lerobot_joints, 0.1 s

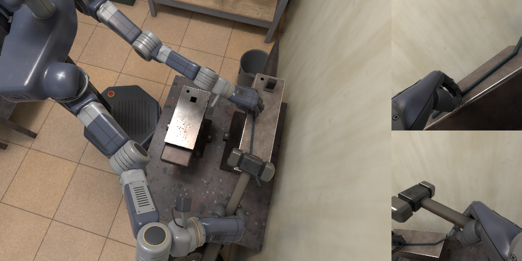R joints 54 94 16 32 42 -94 1, 556 -592 1050, 46 59 -67, 86 -49 16, 0, tips 12 45 117, 22 26 113, 6 41 76, -10 39 70, -23 38 64. L joints -41 81 -8 18 -25 -39 37, 694 -276 844, 45 -18 -88, -82 32 -48, 0, tips 16 -44 122, 21 -58 126, 4 -59 126, -13 -54 122, -27 -53 110. Torso joints 354. Camera 447 -604 1646, 3 32 -95, 100 -8 0
{"right_j1.pos": 54.1, "right_j2.pos": 94.0, "right_j3.pos": 15.6, "right_j4.pos": 32.0, "right_j5.pos": 41.6, "right_j6.pos": -93.5, "right_j7.pos": 1.1, "right_grip.pos": 0, "right_thumb_x.pos": 11.9, "right_thumb_y.pos": 45.0, "right_thumb_z.pos": 116.8, "right_index_x.pos": 21.6, "right_index_y.pos": 25.9, "right_index_z.pos": 113.0, "right_middle_x.pos": 6.2, "right_middle_y.pos": 41.4, "right_middle_z.pos": 75.7, "right_ring_x.pos": -10.0, "right_ring_y.pos": 39.2, "right_ring_z.pos": 69.8, "right_little_x.pos": -23.4, "right_little_y.pos": 37.9, "right_little_z.pos": 64.4, "left_j1.pos": -41.4, "left_j2.pos": 80.9, "left_j3.pos": -7.8, "left_j4.pos": 17.7, "left_j5.pos": -25.4, "left_j6.pos": -39.1, "left_j7.pos": 36.6, "left_grip.pos": 0, "left_thumb_x.pos": 15.6, "left_thumb_y.pos": -44.5, "left_thumb_z.pos": 122.0, "left_index_x.pos": 20.7, "left_index_y.pos": -58.1, "left_index_z.pos": 125.8, "left_middle_x.pos": 3.9, "left_middle_y.pos": -58.6, "left_middle_z.pos": 125.8, "left_ring_x.pos": -13.0, "left_ring_y.pos": -54.0, "left_ring_z.pos": 121.9, "left_little_x.pos": -27.1, "left_little_y.pos": -53.4, "left_little_z.pos": 109.5, "t1.pos": 354.0}

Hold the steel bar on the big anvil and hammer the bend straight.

{"right_j1.pos": 54.5, "right_j2.pos": 93.9, "right_j3.pos": 15.3, "right_j4.pos": 30.6, "right_j5.pos": 41.5, "right_j6.pos": -92.8, "right_j7.pos": -0.3, "right_grip.pos": 0, "right_thumb_x.pos": 16.4, "right_thumb_y.pos": 54.1, "right_thumb_z.pos": 113.4, "right_index_x.pos": 23.6, "right_index_y.pos": 15.6, "right_index_z.pos": 104.6, "right_middle_x.pos": 6.8, "right_middle_y.pos": 41.1, "right_middle_z.pos": 71.5, "right_ring_x.pos": -9.4, "right_ring_y.pos": 39.6, "right_ring_z.pos": 64.9, "right_little_x.pos": -21.1, "right_little_y.pos": 39.5, "right_little_z.pos": 59.0, "left_j1.pos": -41.3, "left_j2.pos": 80.6, "left_j3.pos": -7.8, "left_j4.pos": 16.6, "left_j5.pos": -25.4, "left_j6.pos": -38.8, "left_j7.pos": 36.9, "left_grip.pos": 0, "left_thumb_x.pos": 15.6, "left_thumb_y.pos": -42.5, "left_thumb_z.pos": 122.0, "left_index_x.pos": 20.6, "left_index_y.pos": -53.9, "left_index_z.pos": 124.6, "left_middle_x.pos": 4.1, "left_middle_y.pos": -55.6, "left_middle_z.pos": 124.7, "left_ring_x.pos": -12.7, "left_ring_y.pos": -53.1, "left_ring_z.pos": 121.3, "left_little_x.pos": -27.0, "left_little_y.pos": -53.4, "left_little_z.pos": 109.5, "t1.pos": 353.9}
